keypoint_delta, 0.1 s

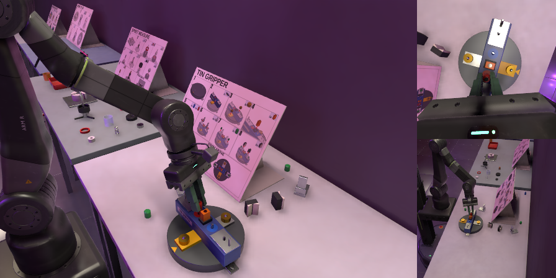R -23 516 559, 24 96 -17, -57 0 -82, 15. Base. Camera 613, 0 51 86, 100 0 0

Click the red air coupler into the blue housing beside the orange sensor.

R500509500492501487509501512 B500500500
